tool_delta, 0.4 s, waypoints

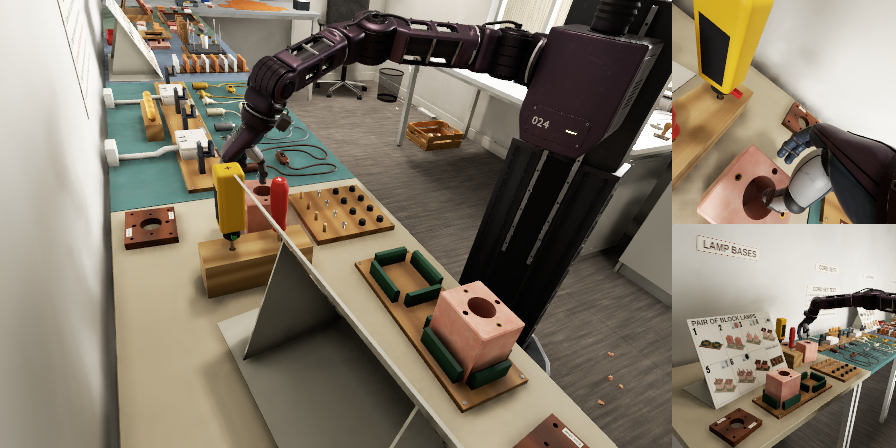R -131 400 684, 25 97 7, -93 26 -28, 40, tips 13 13 104, 20 66 105, 5 66 105, -9 34 55, -18 33 50. Base. Camera 519, 6 57 82, 99 -10 0

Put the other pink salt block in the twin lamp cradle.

R499510539500500500501t500500500i500500500r500500500l500500500 B500500500
